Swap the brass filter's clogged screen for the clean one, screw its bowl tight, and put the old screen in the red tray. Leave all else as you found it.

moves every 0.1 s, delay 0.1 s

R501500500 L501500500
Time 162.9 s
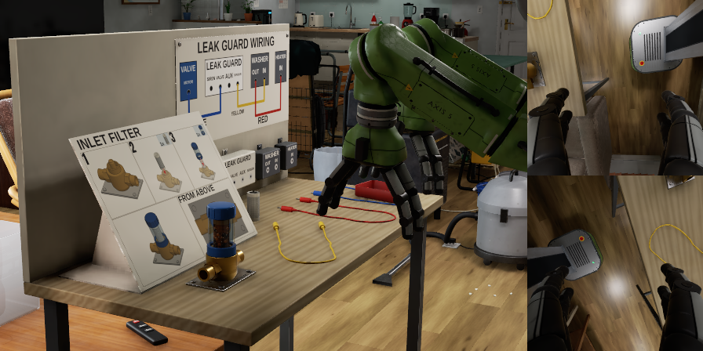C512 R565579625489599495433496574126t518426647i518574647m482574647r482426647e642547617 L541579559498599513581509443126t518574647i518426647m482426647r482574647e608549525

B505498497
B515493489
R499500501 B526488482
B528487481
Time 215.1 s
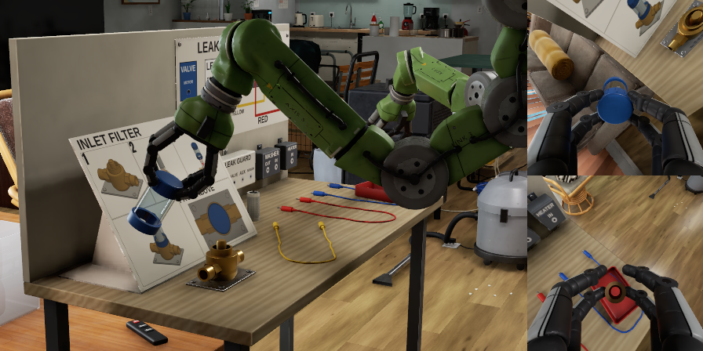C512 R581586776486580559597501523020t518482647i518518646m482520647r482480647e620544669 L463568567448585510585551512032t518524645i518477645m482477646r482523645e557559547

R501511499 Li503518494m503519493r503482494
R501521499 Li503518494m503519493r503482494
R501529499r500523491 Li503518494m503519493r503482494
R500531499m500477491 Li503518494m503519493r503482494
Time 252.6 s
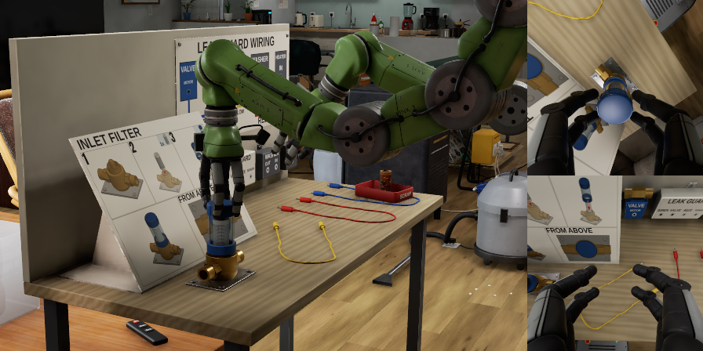C512 R515575671449582526545500589050t518467647i518533647m482532646r482467646e617546632 L482589612500600500549500413047t518531647i518468647m482468646r482531646e543549571

L501499500500443500500
L502499500500443500500
L501499499500443500500
L501499499500444500500
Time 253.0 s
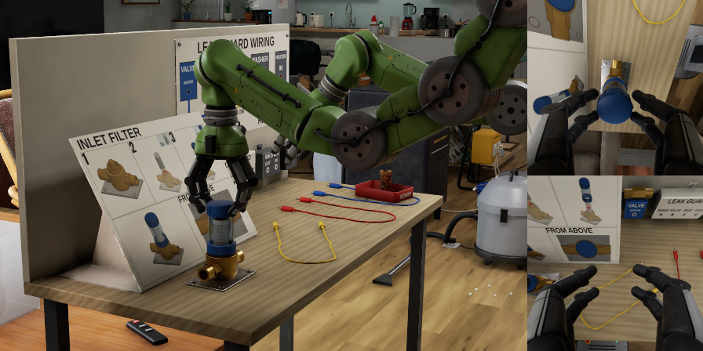C512 R515575671449582526545500589050t518467647i518533647m482532646r482467646e617546632 L482589612500600500594500467047t518531647i518468647m482468646r482531646e543551571

L501499499500448500500
L501499500500454501500
L502499499500468501500
hold
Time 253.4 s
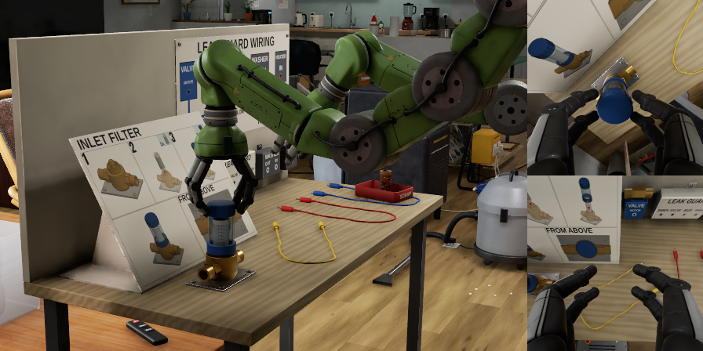C512 R515575671449582526545500589050t518467647i518533647m482532646r482467646e617546632 L481589612500600500592500540047t518531647i518468647m482468646r482531646e542553572

L501499499500497500500
hold
hold
Lt500499500i500501500
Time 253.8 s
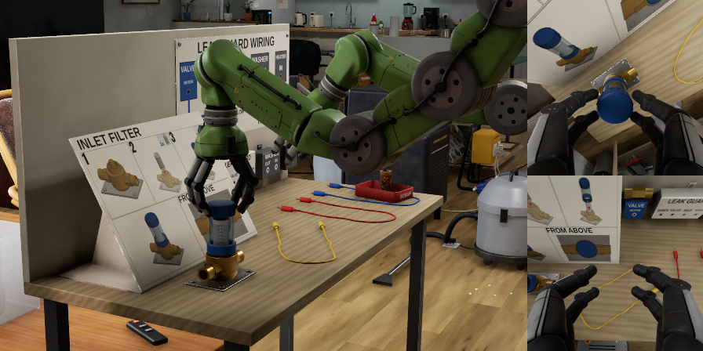C512 R515575671449582526545500589050t518467647i518533647m482532646r482467646e617546632 L481589612500600500591500542047t518531647i518468647m482468646r482531646e542553572

Lt500494500i500506500m500506500r500495500
Lt500488500i500512500m500511500r500489500
Lt500493500i500507500m500508500r500492500
Lt500495498i500508497m500507498r500493498
Lt500487495i500519493m500518494r500483494
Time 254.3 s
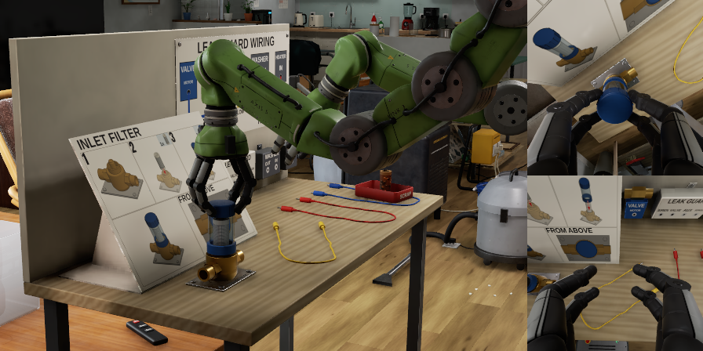C512 R515575671449582526545500589050t518467647i518533647m482532646r482467646e617546632 L481589612500600500591500542034t518525647i518474647m482475647r482525647e542552572

Lt500484494i500523491m500521492r500480493
L501498499500510500500t500485495
L502498499501526500500i500521493
L502498500501541500500
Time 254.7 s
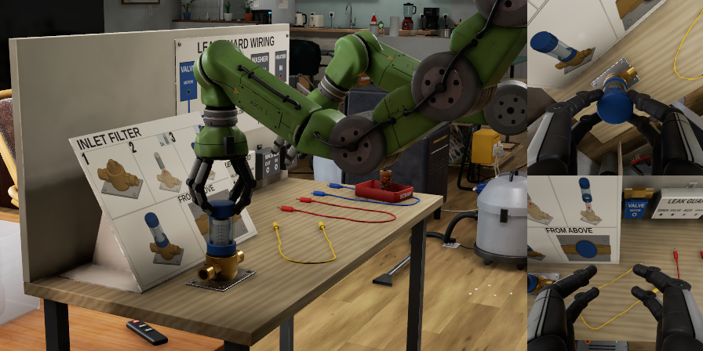C512 R515575671449582526545500589050t518467647i518533647m482532646r482467646e617546632 L481589612500600500594500533031t519524646i518476646m482477646r482523646e542552572

L501498500500551500500i500523492m500520493r500480493
L502498500500555500500t500483493i500526490m500523491r500477491
L502498500500557500500t500480492i500529488m500526489r500474489
L502498500500557500500i500530487m500528488r500473488
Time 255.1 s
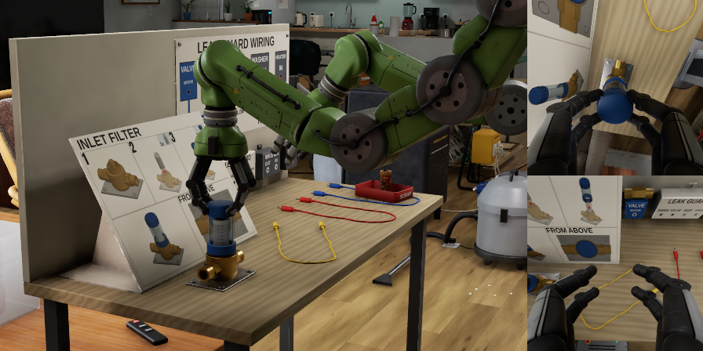C512 R515575670449582526545500589050t518467647i518533647m482532646r482467646e617546632 L481589612500600500592500462031t519523646i518476646m482477646r482523645e542551571

L502498500500557500500
L502498500500557500500t499480492
L502498500500557500500
L502498500500557500500
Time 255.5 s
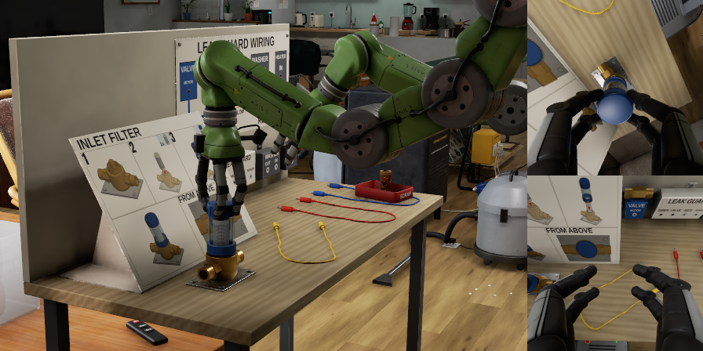C512 R515575670449582526545500589050t518467647i518533647m482532646r482467646e617546632 L481589612500600500534500406031t519523646i518476646m482477645r482523645e543550571

L502498500500557500500
L502498500500557500500
L502498500500558500500
L502498499500558500500
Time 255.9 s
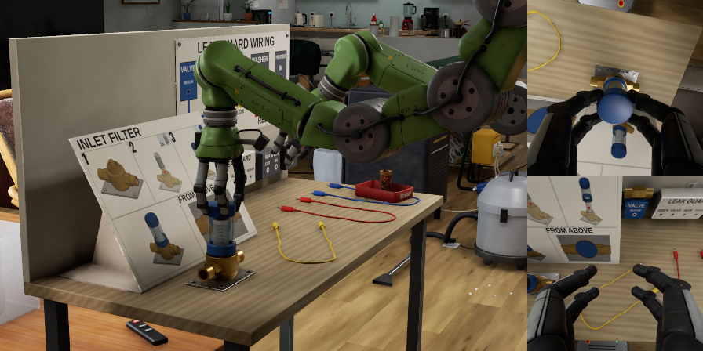C512 R515575670449582526545500589050t518467647i518533647m482532646r482467646e617546632 L481589612500600500454500411031t519523646i518476646m482477645r482523645e544547571

L502498499500557500500
L502498499500557500500
L502498499500557500500
L502498499500557500500
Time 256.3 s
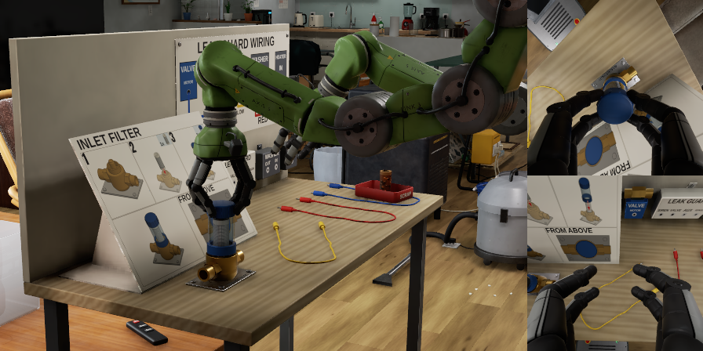C512 R515575671449582526545500589050t518467647i518533647m482532646r482467646e617546632 L481589612500600500403500474030t519523646i518477646m482477645r482523645e544545570

L502498499500557500500
L502498499500557500500
L502498499500557500500
L502498499500557500500
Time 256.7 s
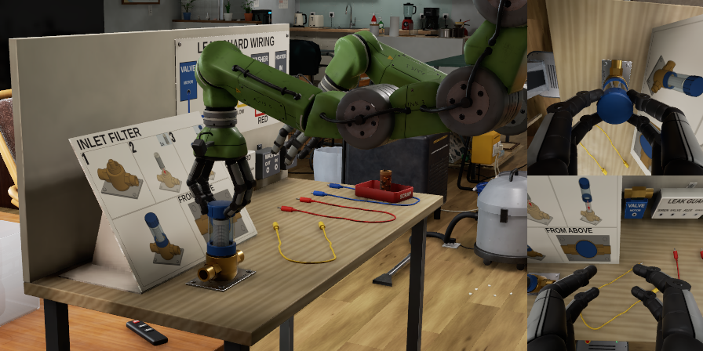C512 R515575671449582526545500589050t518467647i518533647m482532646r482467646e617546632 L481590612500600500416500554031t519523646i518477646m482477645r482523645e545542570

L502498499500557500500
L502498499500557500500
L502498499500557500500
L501498499500557500500
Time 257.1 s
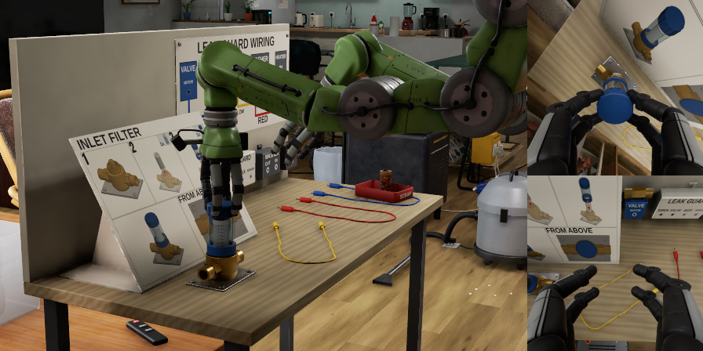C512 R515575671449582526545500589050t518467647i518533647m482532646r482467646e617546632 L481590612500600500482500598031t519523646i518476646m482477645r482523645e545538570

L501498499500557500500
L501498499500557500500
L501498499500558500500
L501498499501553500500
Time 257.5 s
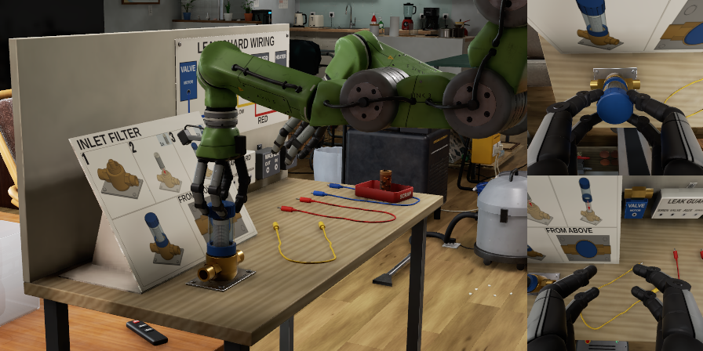C512 R515575671449582526545500589050t518467647i518533647m482532646r482467646e617546632 L481590612500600500560500580031t519523646i518476646m482477645r482523645e546535569

L501498499501546500500
L501498500500532500500
hold
L502498500500503500500t499483494i501525490m501523491r501477491
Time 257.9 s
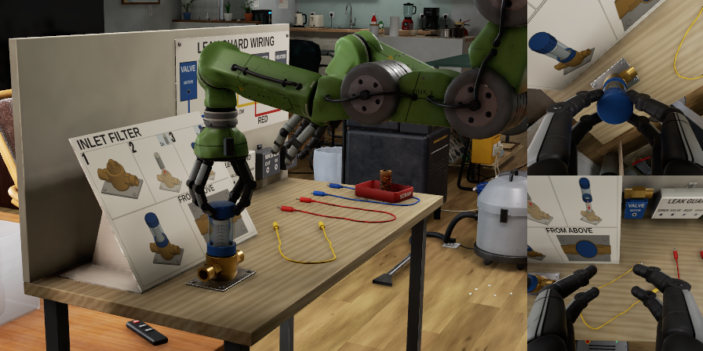C512 R515575670449582526545500589050t518467647i518533647m482532646r482467646e617546632 L481590612500600500594500535030t519523646i518476646m482477645r482523645e546532569

Lt499487496i501520493m501518494r501482494
Lt499485495i501523492m501520493r501480493
Lt500493498i500511497m500510497r500490497
Lt500499500i500501500m500501500r500499500
L501498499500499500500t500501500i500499500m500499500r500501500
L501499499500498500500t500501500i500499500m500499500r500501500
L501499500t500502500i500499500m500499500r500502500
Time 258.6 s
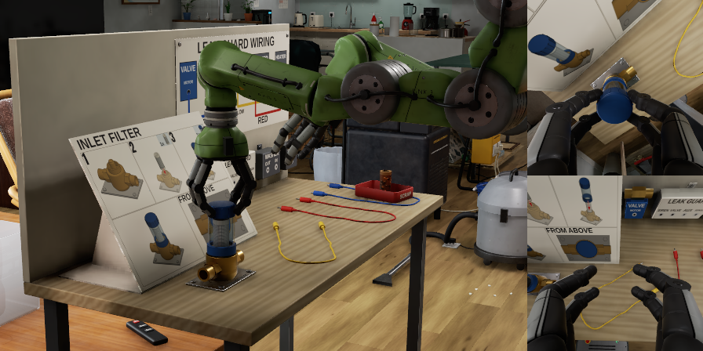C512 R515575670449582526545500589050t518467647i518533647m482532646r482467646e617546632 L481589612500600500594500535034t519525647i518474647m482475646r482524646e546532569

L501499500500498500500t500503500i500497500m500498500r500503500
L501499499500489500500t500505500i500495500m500495500r500506500
L501499499500474500500i500495500m500494500
L502500499500460500500t500503500i500497500m500496500
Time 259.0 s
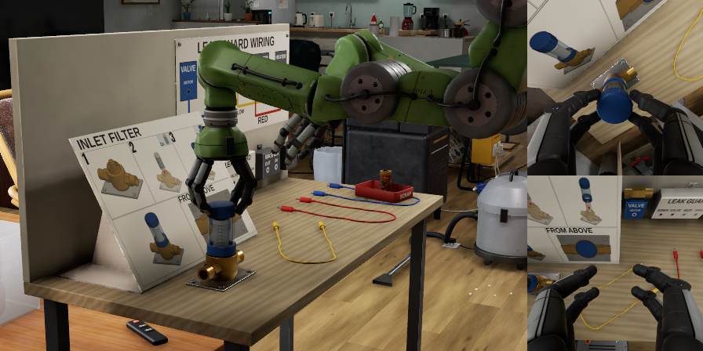C512 R515575670449582526545500589050t518467647i518533647m482532646r482467646e617546632 L481589612500600500591500542041t519528647i518471647m482472646r482528646e546532569

L501500500500450500500
L501499500500445500500
L501499499500443500500
L502499499500443500500
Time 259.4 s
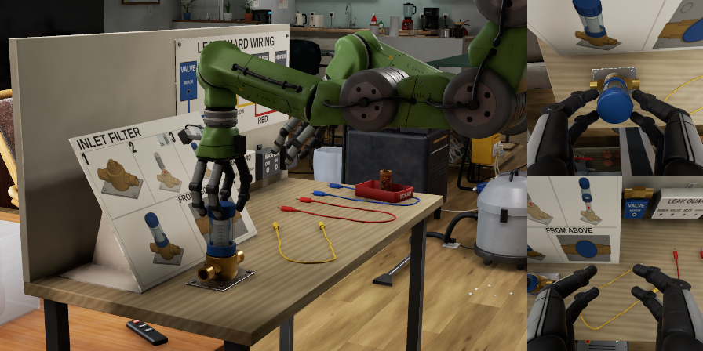C512 R515575671449582526545500589050t518467647i518533647m482532646r482467646e617546632 L481589612500600500536500593047t519531647i518469647m482468646r482531646e545536569

L501500499499443500500
L501499500499443500500
L501499500500443500500
L501499500500443500500
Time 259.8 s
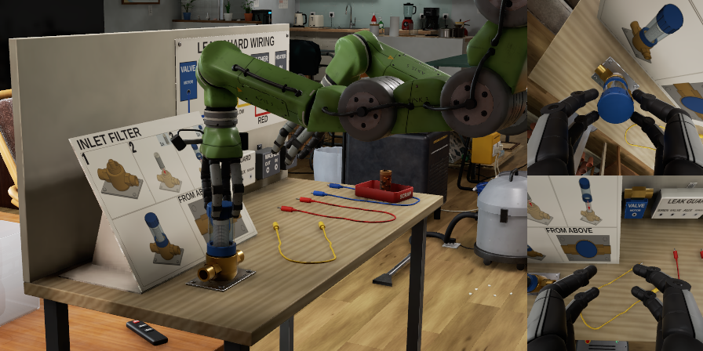C512 R515575670449582526545500589050t518467647i518533647m482532646r482467646e617546632 L481589612500600500465501594047t519531647i518469647m482468646r482531646e545539570

L501500499500444500500
L501499499500444500500
L501499499500443500500
L501499500500443500500
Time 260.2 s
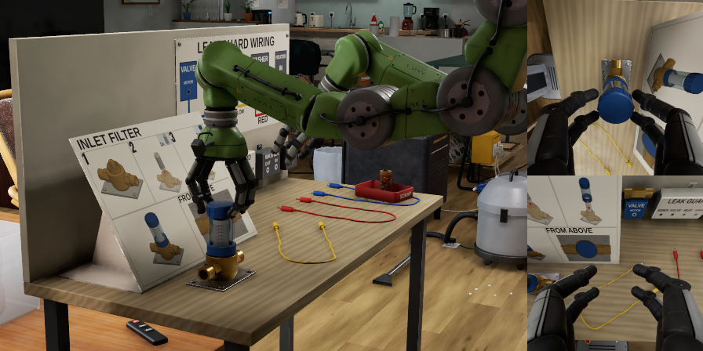C512 R515575671449582526545500589050t518467647i518533647m482532646r482467646e617546632 L481589612500600500408500538047t519531647i518469647m482468646r482531646e545543570

L501500500499443500500
L501499500500443500500
L501499499500444500500
L501499499500444500500
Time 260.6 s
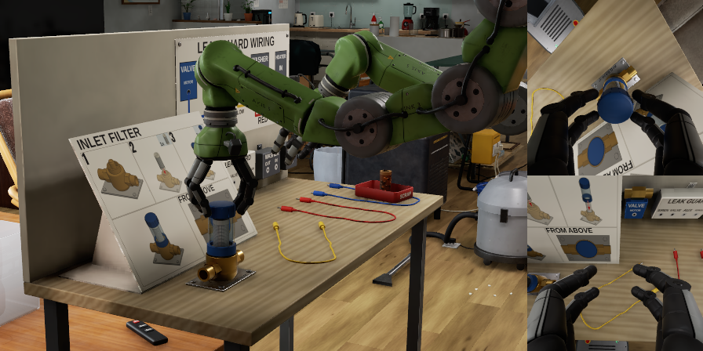C512 R515575671449582526545500589050t518467647i518533647m482532646r482467646e617546632 L481589612500600500409500458047t519531647i518469647m482468646r482531646e544546570

L501499499500443500500
L502500500500443500500
L501499500500443500500
L501499500500443500500
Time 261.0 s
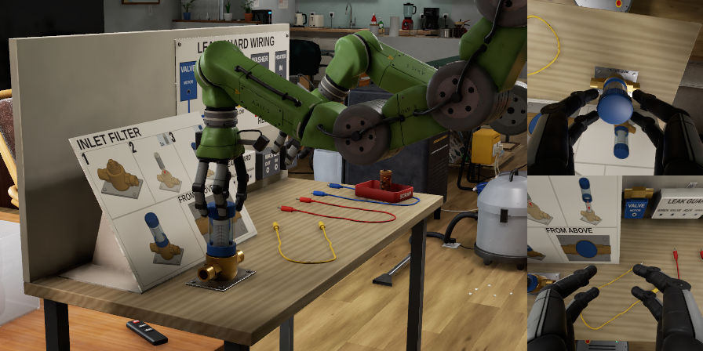C512 R515575670449582526545500589050t518467647i518533647m482532646r482467646e617546632 L481589612500600500469500405047t519531647i518469647m482468646r482531646e543548571

L501499499500443500500
L501499499500444500500
L501499499500444500500
L501499499500443500500
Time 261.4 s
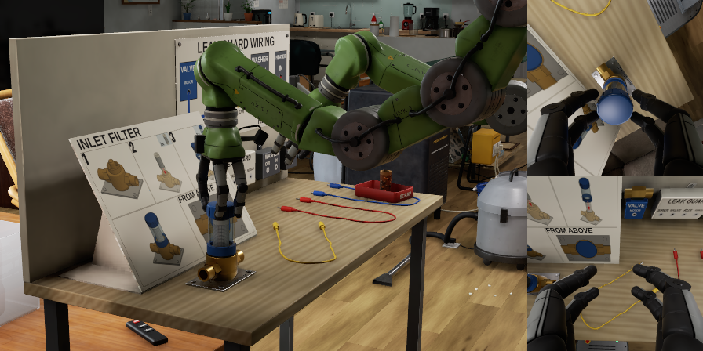C512 R515575671449582526545500589050t518467647i518533647m482532646r482467646e617546632 L481589612500600500557500418047t519531647i518469647m482468646r482531646e543551571

L501499499500443500500
L501499499500444500500
L501499500500444500500
L502499500500447500500
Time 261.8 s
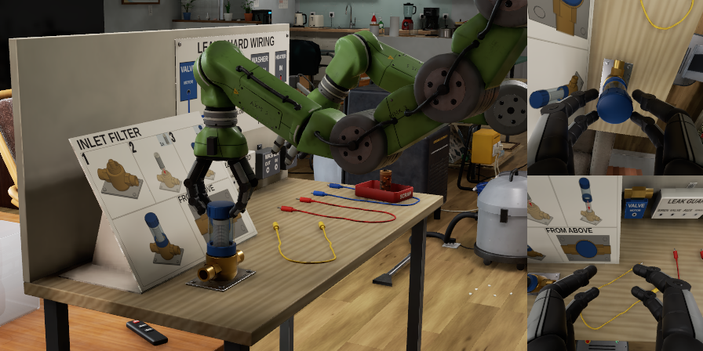C512 R515575671449582526545500589050t518467647i518533647m482532646r482467646e617546632 L481589612500600500597500476047t519531647i518469647m482468646r482531646e542552571

L502499499500454500500
L501499499500469500500
L501498499500486501500
hold
